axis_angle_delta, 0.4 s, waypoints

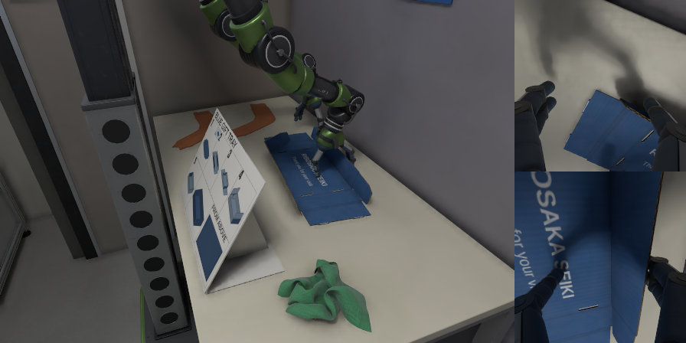R 510 -98 31, 21 -1 -98, 98 -5 21, 100, tips 0 -59 146, 12 58 147, -12 58 146. L 567 222 46, -3 10 -99, 28 -95 -10, 120, tips 0 69 145, 12 -68 147, -12 -68 147. Base. Camera -3 -937 625, 24 81 -53, 95 -30 -4

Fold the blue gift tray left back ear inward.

right position: 0.2 -0.2 -0.7; rotation: -0.09 -1.00 -0.01 2.2; gripper: 8.5; thumb: 0.0 0.7 0.1; index: 0.0 0.1 0.0; middle: 0.0 0.1 0.1
left position: -1.4 0.2 0.0; rotation: -0.05 0.01 -1.00 1.6; gripper: 12.0; thumb: 0.0 0.0 0.0; index: 0.0 0.0 0.0; middle: 0.0 0.0 0.0
base: 0.0 0.0 0.0
